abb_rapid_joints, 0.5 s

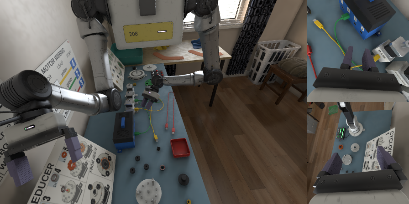R joints 30 -5 15 112 16 -99 158, 592 -252 1187, 70 28 -66, 30 -95 -9, 94. L joints 2 23 -103 107 -54 -63 -104, 79 -52 859, 60 -53 -60, -66 -75 0, 28. Torso joints 524. Base. Camera 758 -35 1480, -75 4 -66, 10 99 -5
T_ROB_R: MoveAbsJ [30.0,-4.9,15.3,112.4,15.6,-99.3,157.7], vmax, fine, tool0;
T_ROB_R: g_MoveTo 94.0;
T_ROB_L: MoveAbsJ [2.0,23.2,-102.9,107.4,-54.5,-63.1,-103.7], vmax, fine, tool0;
T_ROB_L: g_MoveTo 27.9;
Set_torso [524.2];
Set_base [0.0,0.0,0.0];

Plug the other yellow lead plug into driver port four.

T_ROB_L: MoveAbsJ [-1.1,19.8,-92.8,104.8,-55.0,-72.9,-96.8], vmax, fine, tool0;
Set_base [-0.1,0.0,0.0];
